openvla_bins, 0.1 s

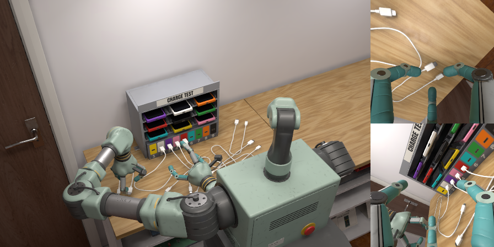R -6 124 1553, -54 -53 65, 4 76 65, 110, tips 0 -63 147, 55 32 146, -55 31 147. L -218 230 1574, 3 75 66, -9 66 -75, 48, tips 0 32 133, 28 -16 132, -27 -16 133. Base. Camera 1253, -3 -75 -66

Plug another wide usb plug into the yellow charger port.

128 128 128 128 128 128 199 128 128 128 128 128 128 128 128 128 128 135 133 128 127 127 69 128 128 128 128 128 128 128 128 128 128 128 128
